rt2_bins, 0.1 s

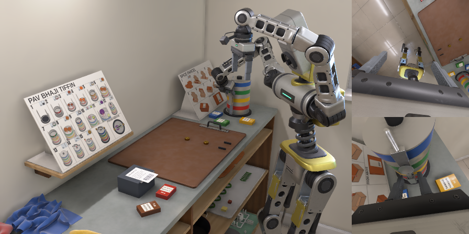R 115 -624 158, -57 -42 -71, -58 81 -1, 34. L 389 109 507, 0 0 -100, 0 -100 0, 110. Base. Camera 1001 1452 928, -24 -89 -38, -97 26 0

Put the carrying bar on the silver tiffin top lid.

0 128 128 128 128 128 128 177 128 128 128 128 128 128 0 128 128 128
